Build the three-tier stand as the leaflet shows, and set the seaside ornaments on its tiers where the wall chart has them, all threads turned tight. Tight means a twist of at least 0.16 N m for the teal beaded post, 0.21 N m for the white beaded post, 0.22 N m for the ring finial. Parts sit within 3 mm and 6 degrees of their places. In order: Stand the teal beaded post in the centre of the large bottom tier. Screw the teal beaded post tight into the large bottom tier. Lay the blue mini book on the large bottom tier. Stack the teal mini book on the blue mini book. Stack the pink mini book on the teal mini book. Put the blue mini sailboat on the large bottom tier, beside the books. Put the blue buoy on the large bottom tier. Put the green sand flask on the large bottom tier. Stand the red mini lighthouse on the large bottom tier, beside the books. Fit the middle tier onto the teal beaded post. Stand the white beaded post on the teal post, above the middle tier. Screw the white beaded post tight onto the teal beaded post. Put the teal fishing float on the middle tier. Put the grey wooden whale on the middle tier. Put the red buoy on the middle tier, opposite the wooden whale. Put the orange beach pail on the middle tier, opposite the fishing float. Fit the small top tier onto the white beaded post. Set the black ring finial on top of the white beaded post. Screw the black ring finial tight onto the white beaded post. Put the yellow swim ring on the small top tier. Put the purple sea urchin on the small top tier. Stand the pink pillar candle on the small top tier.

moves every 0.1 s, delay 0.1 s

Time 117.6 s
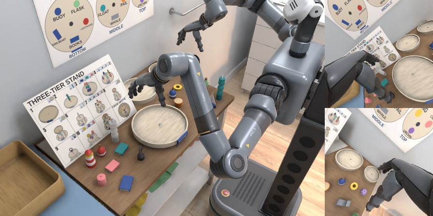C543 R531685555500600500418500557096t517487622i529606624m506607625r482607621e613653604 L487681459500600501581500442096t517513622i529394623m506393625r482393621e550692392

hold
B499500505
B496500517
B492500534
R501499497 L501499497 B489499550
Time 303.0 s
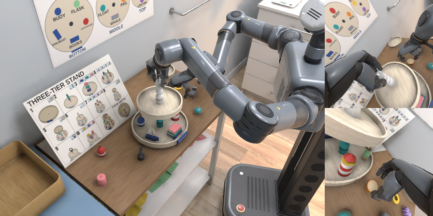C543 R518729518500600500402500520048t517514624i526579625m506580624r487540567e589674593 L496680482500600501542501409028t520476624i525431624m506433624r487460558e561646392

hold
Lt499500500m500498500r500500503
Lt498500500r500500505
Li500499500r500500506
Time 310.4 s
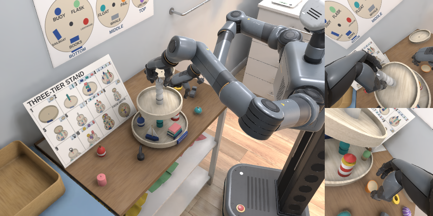C543 R518728519500600500402500520048t517514624i526579625m506580624r487540567e590673593 L495679482501600501581500441039t517481623i526426624m506426625r487460565e564641391

R504471525 L506477504499504501500t499503500i500497500m500496499e502492504
R505466528 L512484507499508500500
R505464530 L518493510500513500500m500498500
R504465529 L522503512500516500500t500501500
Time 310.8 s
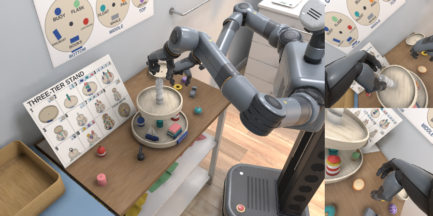C543 R520712533500600500402500520048t517514624i526579625m506580624r487540567e599664600 L501673486500600501571500430044t517484623i526423624m506423624r487460566e564639391

R503470525 L524514511500518500500
R503476519 L525523512500518500500
R502485512 L525530513500518500500
R500494505 L525535514500518499500e497508498
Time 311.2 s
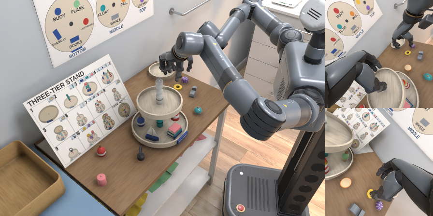C543 R521704539500600500402500520048t517514624i526579625m506580624r487540567e607659603 L511681491500600500552501415044t517484623i526423624m506423625r487460566e564642390

L525538514500518499500
L524539513501518500500
R500500500 L525540513501518500500
L526541513500518499500
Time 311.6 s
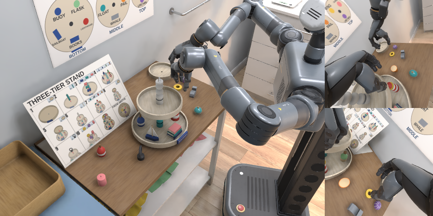C543 R521704540500600500402500520048t517514624i526579625m506580624r487540567e607659603 L522698497500600501527501404044t517484623i526423624m506423625r487460566e561647390

L525542514500519499500e489513508
L524542514500518500500
L525542513500518500500
L526542513500518500500
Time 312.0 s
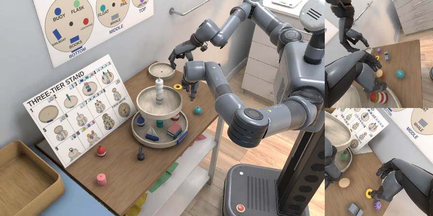C543 R521704540500600500402500520048t517514624i526579625m506580624r487540567e607659603 L533717503501600500499500400044t517484623i526423624m506423625r487460566e556654394

L522537512500516500500
L518530510500513500500
L511519506501508500500
hold
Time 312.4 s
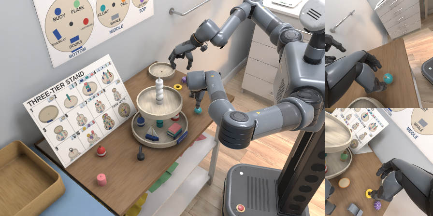C543 R521704540500600500402500520048t517514624i526579625m506580624r487540567e607659603 L541730507501600501480501402044t517484623i526423624m506423625r487460567e552661399

hold
hold
hold
L500512500e498502504
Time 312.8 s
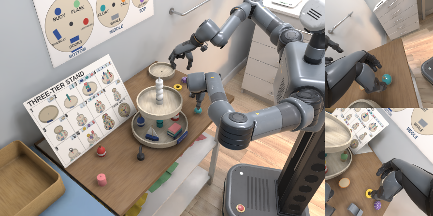C543 R521704540500600500402500520048t517514624i526579625m506580624r487540567e607659603 L541730507501600501480501402044t517484623i526423624m506423625r487460566e552662399

L500524500e497505504
L500528500e496509506
L500524500e497510504
L500514500500500500500e498507503
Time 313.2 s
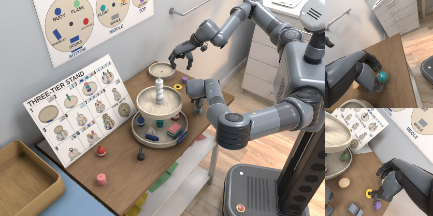C543 R521704540500600500402500520048t517514624i526579625m506580624r487540567e607659603 L541741507501600501480501402044t517484623i526423624m506423625r487460567e550665401

Le500503499
hold
Lt500497500i500502500m500503500
Lt500495500i500505500m500505500
